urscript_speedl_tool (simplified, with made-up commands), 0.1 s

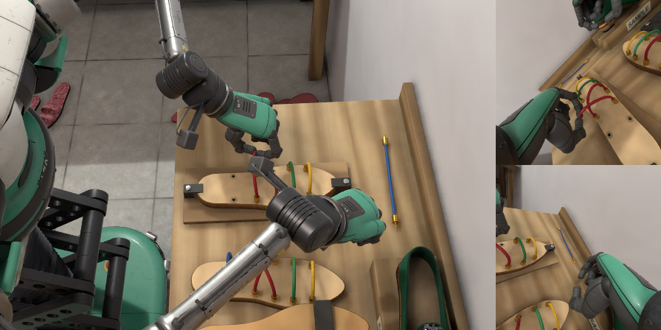R 115 819 394, 0 100 0, 80 0 60, 8, tips 18 31 106, 18 63 108, 6 43 74, -10 40 66, -22 39 59. L -9 877 583, 6 100 3, -99 6 9, 0, tips 18 -38 106, 24 -51 108, 7 -45 63, -10 -43 56, -22 -42 51. Base. Camera 1813, -3 84 54, 100 3 0

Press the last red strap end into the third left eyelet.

right: speedl(in_tool([0.000, 0.000, 0.000, 0.00, 0.00, 0.00]), a=5)
right: rq_move(234)
right: set_thumb([0.000, 0.000, 0.000])
right: set_index([0.000, 0.000, 0.000])
right: set_middle([0.000, 0.000, 0.000])
right: set_ring([0.000, 0.000, 0.000])
right: set_little([0.000, 0.000, 0.000])
left: speedl(in_tool([0.014, -0.067, -0.002, -0.06, 0.50, 0.50]), a=5)
left: rq_move(255)
left: set_thumb([0.000, 0.000, 0.000])
left: set_index([0.000, 0.000, 0.000])
left: set_middle([0.000, 0.000, 0.000])
left: set_ring([0.000, 0.000, 0.000])
left: set_little([0.000, 0.000, 0.000])
set_base([0.000, 0.000, 0.00])
